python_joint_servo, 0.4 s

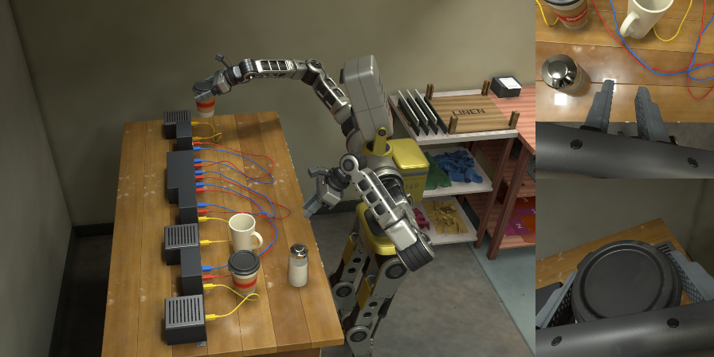R joints 135 59 -117 85 -107 53 41, 618 -407 1323, 88 -15 -46, -16 -99 0, 97. L joints 151 77 -97 123 -71 98 39, 345 297 1301, 56 -9 -82, -17 -99 0, 25. Torso joints 474. Base. Camera 645 1544 2411, -11 -78 -61, -99 14 0
right.servo_j([2.353, 1.036, -2.035, 1.489, -1.860, 0.922, 0.715])
right.gripper.move(0.097)
left.servo_j([2.630, 1.346, -1.701, 2.141, -1.247, 1.711, 0.685])
left.gripper.move(0.025)
torso.move(0.474)
base.move(0.000, 0.000, 0.000)

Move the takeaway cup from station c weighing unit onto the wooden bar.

right.servo_j([2.392, 1.235, -2.037, 1.908, -2.032, 1.028, 0.922])
right.gripper.move(0.095)
